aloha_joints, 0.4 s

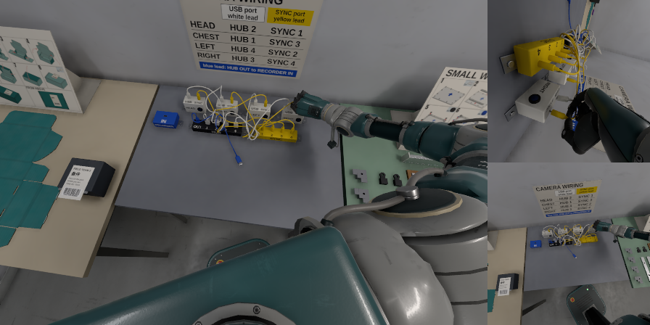R joints 26 67 -67 77 47 23 -51, 564 -403 102, 85 -28 -44, 32 95 2, 0, tips 18 38 106, 20 53 108, 7 43 70, -10 40 63, -21 39 56. Torso joints 844. Base. Head -18 65. Camera 109 -24 742, 39 -13 -91, -31 -95 0
[0.450, 1.178, -1.163, 1.351, 0.819, 0.396, -0.889, 0.00, 0.018, 0.038, 0.106, 0.020, 0.053, 0.108, 0.007, 0.043, 0.070, -0.010, 0.040, 0.063, -0.021, 0.039, 0.056, 0.844, 0.000, 0.000, 0.000, -0.316, 1.142]

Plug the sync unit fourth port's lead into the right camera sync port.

[0.451, 1.169, -1.170, 1.334, 0.811, 0.406, -0.882, 0.00, 0.019, 0.046, 0.102, 0.020, 0.044, 0.103, 0.007, 0.043, 0.065, -0.010, 0.040, 0.059, -0.021, 0.039, 0.054, 0.843, 0.000, 0.000, 0.000, -0.316, 1.142]
